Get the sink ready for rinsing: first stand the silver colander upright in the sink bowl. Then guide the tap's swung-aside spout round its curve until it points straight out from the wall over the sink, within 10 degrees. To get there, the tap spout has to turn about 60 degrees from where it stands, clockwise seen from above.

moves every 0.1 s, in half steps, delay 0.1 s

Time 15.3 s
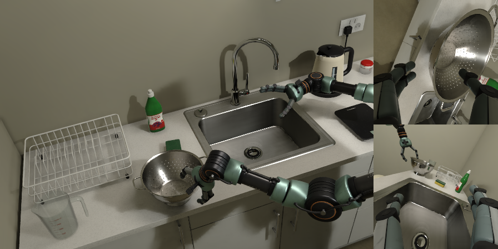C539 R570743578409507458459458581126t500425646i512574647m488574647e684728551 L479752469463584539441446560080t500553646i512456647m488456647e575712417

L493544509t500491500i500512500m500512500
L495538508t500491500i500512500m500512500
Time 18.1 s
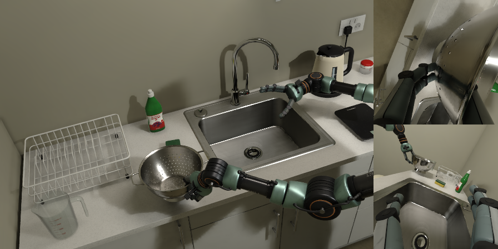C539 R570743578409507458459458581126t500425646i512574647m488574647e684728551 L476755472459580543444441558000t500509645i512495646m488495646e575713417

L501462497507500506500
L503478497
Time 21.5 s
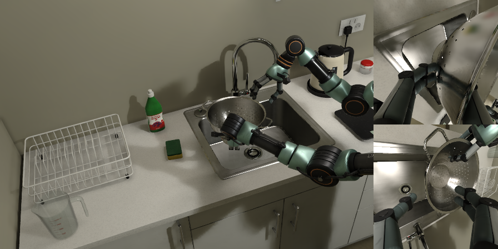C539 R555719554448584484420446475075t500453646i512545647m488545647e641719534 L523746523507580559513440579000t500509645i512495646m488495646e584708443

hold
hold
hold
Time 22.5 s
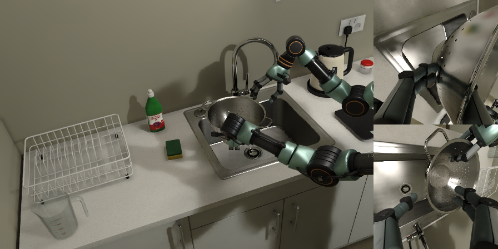C539 R555720554448584484420445475070t500457646i512543647m488543647e641719534 L523746523507580559513440579000t500509645i512495646m488495646e584708443

R490540497497498503500t500508499i500492500m500492500
R488556496497498503500t500505500i500494500m500494500
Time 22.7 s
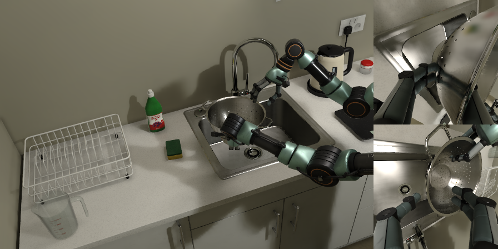C539 R553725554447583483421444475061t500461646i512539647m488539647e643721533 L523746523507580559513440579000t500509645i512495646m488495646e584708443

R487562494500500504500t500509500i500488500m500488500
R486562492t500512500i500488500m500488500
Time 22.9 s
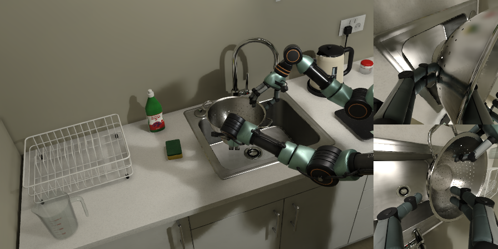C539 R552732553446582482421443476051t500466645i512534647m488534647e645723531 L523746523507580559513440579000t500509645i512495646m488495646e584708443

R486554492501500502500t500512500i500488500m500488500
R486548492t500512500i500488500m500488500
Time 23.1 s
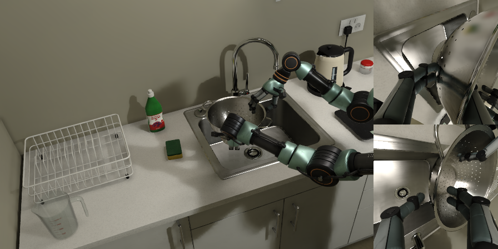C539 R550737553446582482422443476035t500474645i512526647m488526647e646724530 L523746523507580559513440579000t500509645i512495646m488495646e584708443

R489542493t500505499i500496499m500496499
R492534495t500511496i500490497m500490497
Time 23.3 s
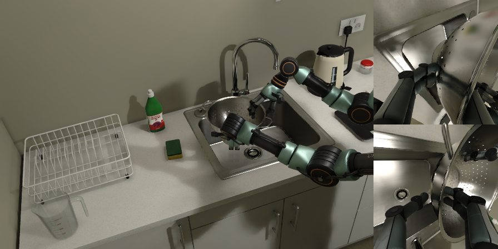C539 R549742552446582482422443475024t500479645i512521647m488521647e646725528 L523746523507580559513440579000t500509645i512495646m488495646e584708443

R493524494t500505500i500495500m500495500
R496514495t500502501i500497501m500497501
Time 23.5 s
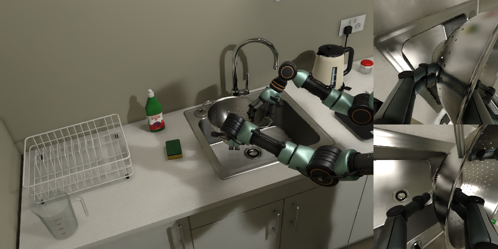C539 R548745552446582482422443475015t500485643i512516645m488516645e646725528 L523746523507580559513440579000t500509645i512495646m488495646e584708443

R499508496t500500502i500498501m500498501
Rt500503501i500496501m500496501
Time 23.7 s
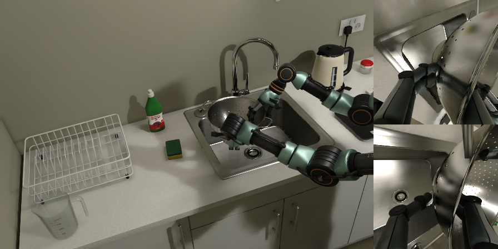C539 R547746552446582482422443475016t500484645i512516646m488516646e646725527 L523746523507580559513440579000t500509645i512495646m488495646e584708443

Rm500495500 Lt500481490m500518491
Rt500505500i500495500m500495500
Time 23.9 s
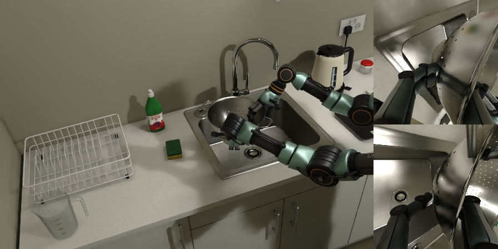C539 R547747552445582482422443475012t500485645i512514647m488514647e646726527 L523746523507580559513440579000t500509645i512495646m488495646e584708443

Rt500505500i500494500m500494500
Rt500505500i500494500m500495500
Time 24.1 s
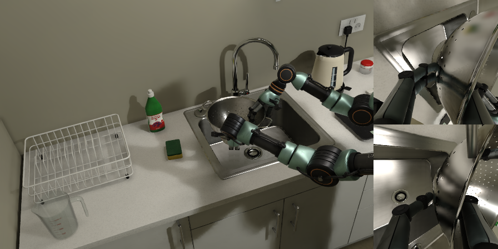C539 R547747552445582482422443475007t500488645i512512647m488511647e646726527 L523746523507580559513440579000t500509645i512495646m488495646e584708443

Rt500505500i500495500m500495500
Rt500502499i500498499m500498499
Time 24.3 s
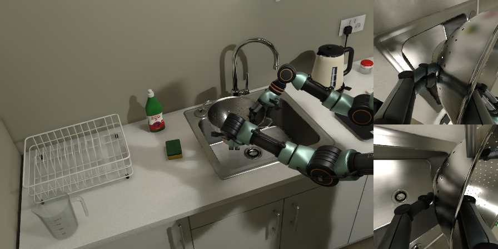C539 R547747552445582482422443475001t500491646i512509648m488508647e646726527 L523746523507580559513440579000t500509645i512495646m488495646e584708443

Rt500510495i500492496m500492496
Rt500517490i500486492m500486493 L503496497500500500500t500486493i500512494m500514493
Rt500521488i500483491m500484492 Lt500495498i500504498m500505498
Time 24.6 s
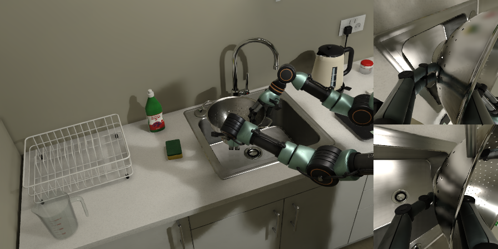C539 R547747552445582482422443475000t500492645i512508646m488507646e646726527 L523746523507581559513441579000t500509645i512495646m488495646e584707443

R502498499499500503500 L503494497t500501500i500499500m500499500
R504496499498500505500 L502492495t500502500i500498500m500498500
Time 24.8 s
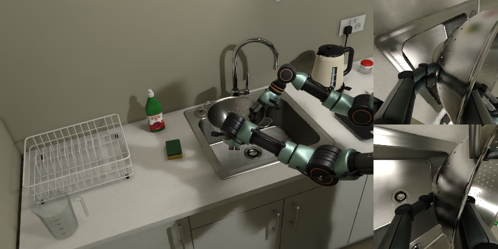C539 R547747552445581482422442476000t500492645i512507646m488507646e646726527 L523746523507581559513441580000t500510645i512494646m488494647e584707443

R504496499498500507500 L502492495t500503500i500498500m500497500
R504496499499500509500 L503492497t500504500i500498499m500497499
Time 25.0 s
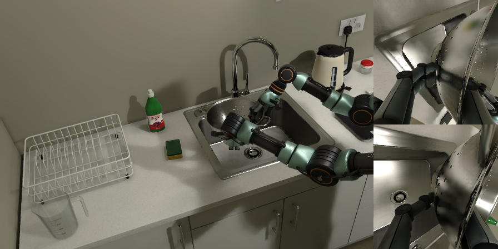C539 R547747552444580481423441476000t500492645i512507646m488506646e647726528 L522745522507581559513441579002t500511645i512492647m488492647e584707443

R501494497499500509500 L505492496t500512500i500486499m500486499
R503494497498500507500 L504486494t500520500i500478499m500481500
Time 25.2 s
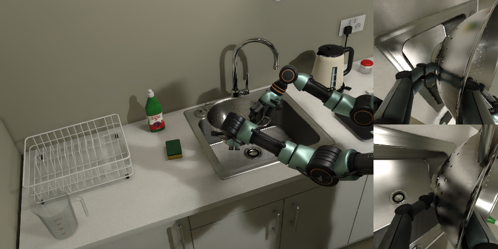C539 R547747552442579481425439477000t500492645i512507646m488506646e648727528 L523745522507580559513441579009t500515645i512489646m488489646e584708443

R501492497498500507500 L503480490t500525500i500472500m500475500
R502494499 L501466487t500527501i500474501m500475501
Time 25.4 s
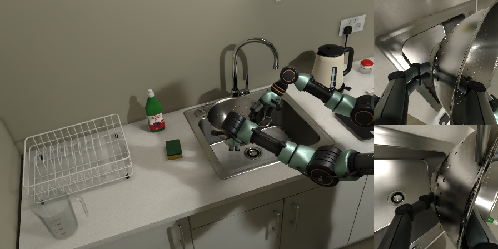C539 R547747552441578481425438477000t500492645i512507646m488506646e649727528 L523744522507580559513440579030t500526645i512477646m488478646e584708443

L502454482t500517500i500482500m500480500
L501438478i500490500
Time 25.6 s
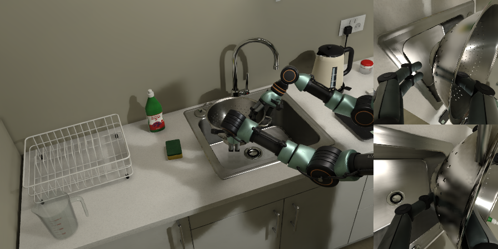C539 R547747552440577480426437477000t500492645i512507646m488506646e649727528 L523740521507580559513440579062t500542646i512461647m488464647e584708442

L501428474
L501420474i500498500
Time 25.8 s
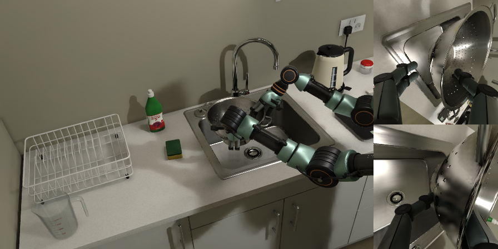C539 R547747552440577480426437477000t500492645i512507646m488506646e649727528 L522732518507580559513440579073t500546645i512456647m488456647e583707442

L502424476
L501436480
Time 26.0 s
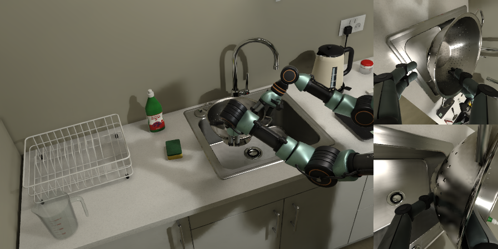C539 R547747552440578480426437477000t500492645i512507646m488506646e649727528 L522724516507580559513441579074t500547645i512455646m488455647e582706441

L501456485
L503478490
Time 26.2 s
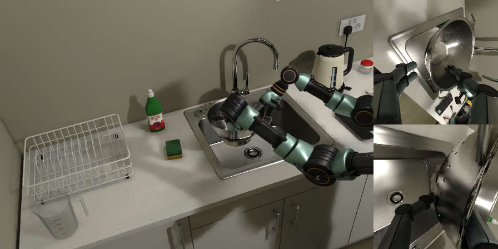C539 R547747552440578480426437477000t500492645i512507646m488506646e649727528 L522719514507580559513440579074t500547645i512455646m488455647e581704441

L502490495
hold
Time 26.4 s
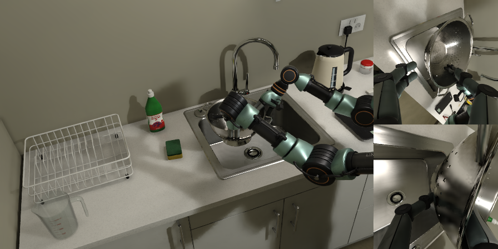C539 R547747552440578480426437477000t500492645i512507646m488506646e649727528 L522719514507580559513441579074t500547645i512455646m488455647e580704441

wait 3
R503494497
Ri500485494
R504494499
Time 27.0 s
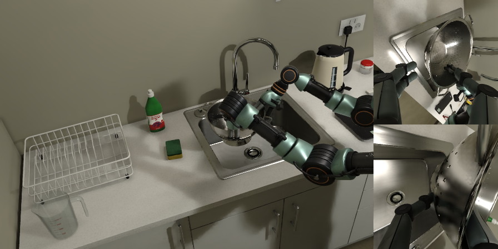C539 R547747552440578480426437477000t500492645i512507646m488506646e649727528 L522718514507580559513441579074t500547645i512455646m488455647e580704441

R504494499
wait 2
R505506502499502503500 L497500486500494500500
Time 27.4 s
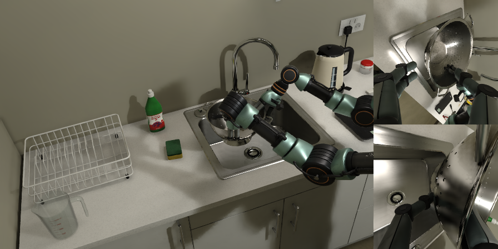C539 R547746552440578480426437477000t500492645i512507646m488506646e649727528 L522719514507580559513441579074t500547645i512455646m488455647e580704441

R507520506500504504500 L490502472502490499500
R511540513501508502500 L480508452502482499500
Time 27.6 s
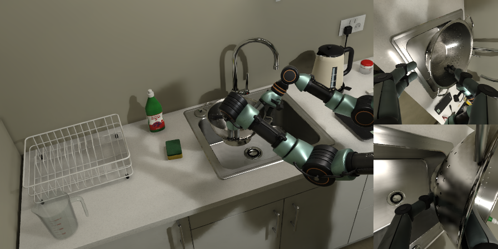C539 R548748552440577481426437478000t500492645i512507646m488506646e650728528 L521719513505580559511441580074t500547645i512455646m488455647e580704441

R513552517501512502500 L472510436503474501500
R520572525501516502500 L463512418503468501500
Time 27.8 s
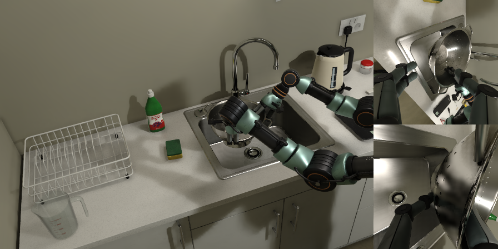C539 R549754555439578484425437481000t500492645i512507646m488506646e653730528 L518720506499580560504440580074t500547645i512455646m488455647e580709435

R523582528501518504500 L462514408504464500500
R527588533501520504500 L461516401504460500500
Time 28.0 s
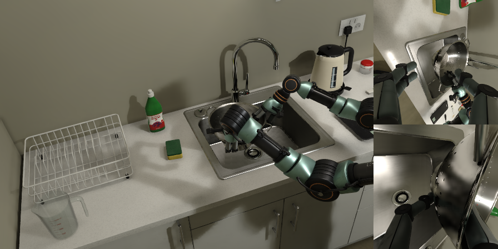C539 R551763558438577488424437485000t500492645i512506646m488506646e656732527 L513722497492579561494439579074t500547645i512455646m488455647e580714428

R528588535501520504500 L461516401504460500500
R531590533501520502500 L463514399503460501500
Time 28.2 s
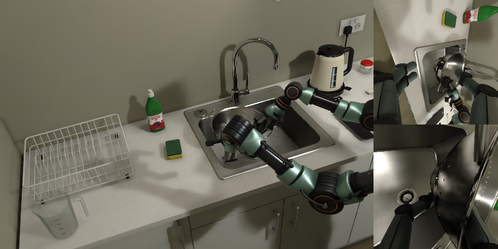C539 R553772562437577493424436490000t500492645i512506646m488506646e660733527 L509723487483578560483437576074t500547645i512455646m488455647e581718420

R532590529501520502500 L463514399503462501500
R532582522501522502500 L465514400503462501500
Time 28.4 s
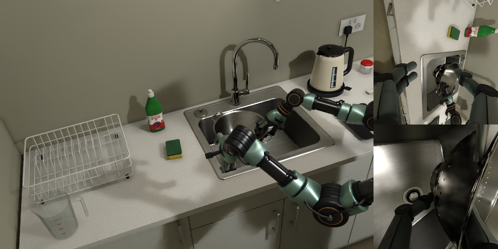C539 R556782565437577497423437495000t500492645i512506646m488506646e663735527 L505725477474577558473437573074t500547645i512455646m488455647e581721412

R532578516501522502500 L466514402503462501500
R528568507501520502500 L472512412503464503500
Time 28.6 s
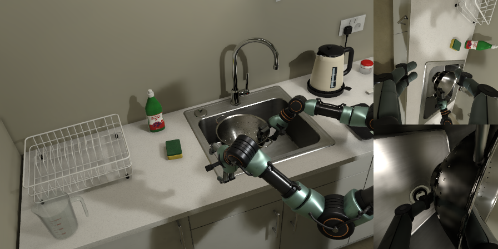C539 R559791567437577502423437502000t500492645i512506646m488506646e665736526 L501727466467577555463436567074t500547645i512455646m488455647e582722403

R523558498501516502500 L477508427503470503500
R517546494501514504500 L484506444503478501500
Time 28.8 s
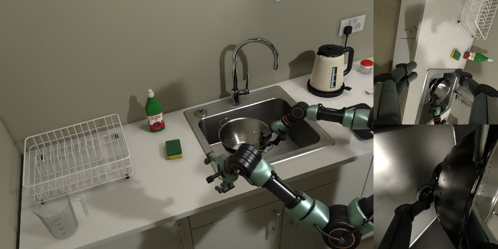C539 R561797567437577506423437506000t500492645i512506646m488506646e666737525 L498728459460576552457435562074t500547645i512455646m488455647e583723396

R512534493501510504500 L488504462502486499500
R507518495501508502500 L496500482500494500500
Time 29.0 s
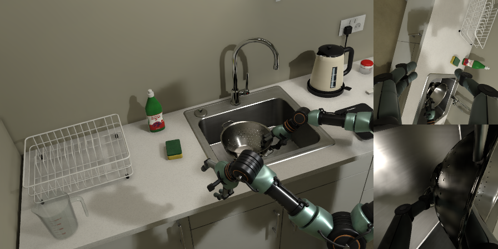C539 R562802567437577509424436509000t500492645i512506646m488506646e667737523 L496728454457575550453434559074t500547645i512455646m488455647e583723393

R505510496
R504502499501502502500
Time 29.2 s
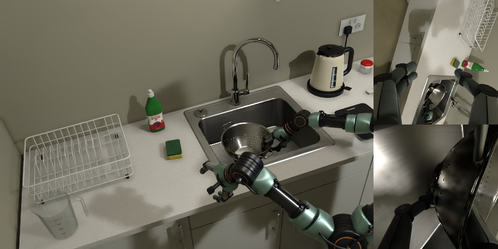C539 R563803566437577510423437510000t500492645i512506646m488506646e667737523 L496729453457575549453434559074t500547645i512455646m488455647e583723392

hold
hold
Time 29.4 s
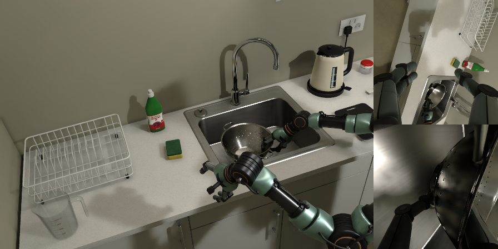C539 R563804566437577510423437510000t500492645i512506646m488506646e667737523 L496729454457575549453434559074t500547645i512455646m488455647e583723392

hold
hold
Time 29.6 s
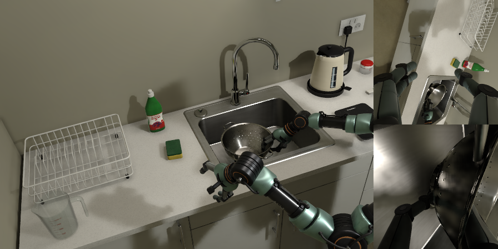C539 R563804566437577510423437510000t500492645i512506646m488506646e667737523 L496729454457575549453434559074t500547645i512455646m488455647e583723392

R502496499
L503498501
R503496501
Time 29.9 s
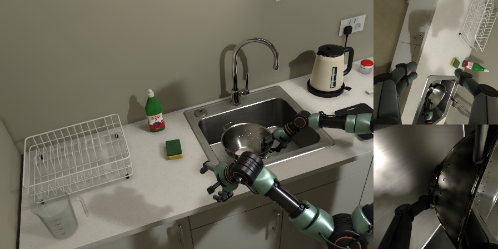C539 R563804566437577510423437510000t500492645i512506646m488506646e667737523 L496729454457575549453434559074t500547645i512455646m488455647e583723392

hold
hold
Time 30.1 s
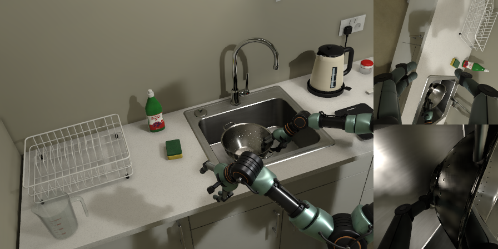C539 R563804567437577510423437510000t500492645i512506646m488506646e667737523 L496729454457575549453434559074t500547645i512455646m488455647e583723393

hold
R502498499
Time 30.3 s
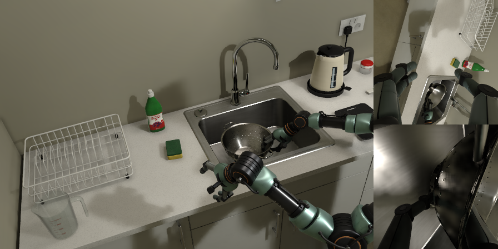C539 R563804567437577510423437510000t500492645i512506646m488506646e667737523 L496729454457575549453434559074t500547645i512455646m488455647e583723393

R502502499
R501506497
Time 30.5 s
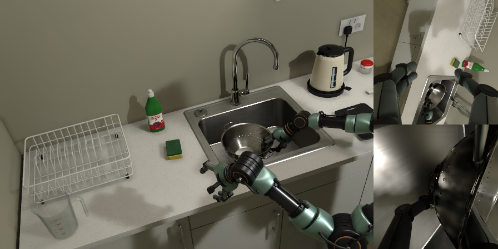C539 R563804567437577510423437510000t500492645i512506646m488506646e666737523 L496729454457575549453434559074t500547645i512455646m488455647e583723393

R501506497
R504508499
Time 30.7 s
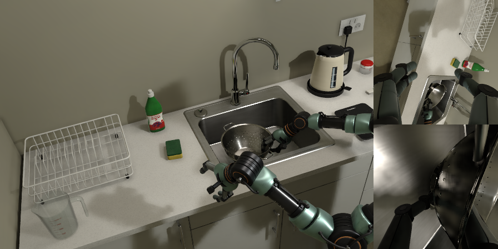C539 R563806567437577510423437510000t500492645i512506646m488506646e666737523 L496729454457575549453434559074t500547645i512455646m488455647e583723393

R504506499
R504508499
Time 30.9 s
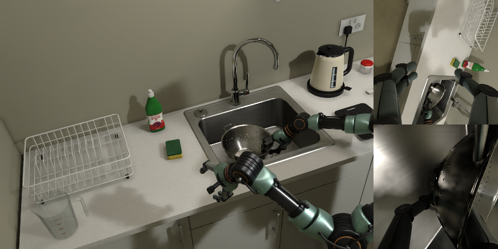C539 R563806566437577510423437510000t500492645i512506646m488506646e666737523 L496729454457575549453434559074t500547645i512455646m488455647e583723393

R502508499
R502508499
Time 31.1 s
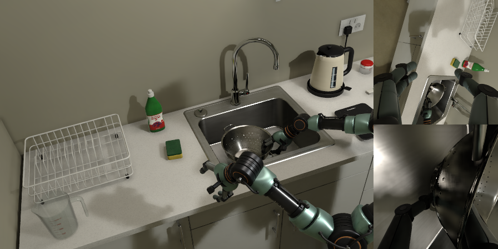C539 R563807567437577510424436510000t500492645i512506646m488506646e665737523 L496729454457575549453434559074t500547645i512455646m488455647e583723392

R502498499500500500500
hold
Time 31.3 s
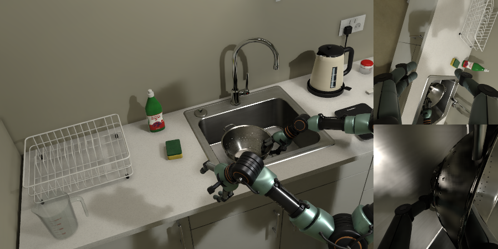C539 R563808566437577510424436510000t500492645i512506646m488506646e665737523 L496728453457575549453434559074t500547645i512455646m488455647e583723392

hold
hold
